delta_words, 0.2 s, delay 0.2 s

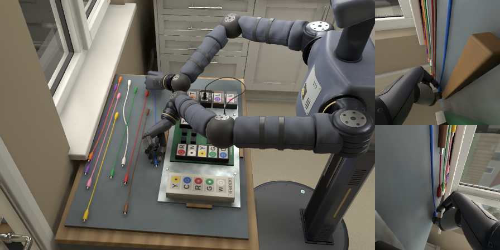R -133 954 1191, -5 55 83, -100 -1 -5, 0, tips 14 39 124, 15 60 127, 6 44 69, -9 40 61, -21 40 55. L -103 954 774, 12 55 -83, 99 2 16, 0, tips 15 -39 124, 16 -60 127, 6 -44 70, -10 -40 62, -21 -39 55. Base. Camera 977, 0 71 70, 100 -1 0

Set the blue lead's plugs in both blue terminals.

R right 1 up 9 away 2 tipright 1t502507498i503486496m500500495r499501496l500501497 L right 1 up 10 tipaway 1 tipright 1t501492498i501514496m500500495r500499495l500499497 B500500500
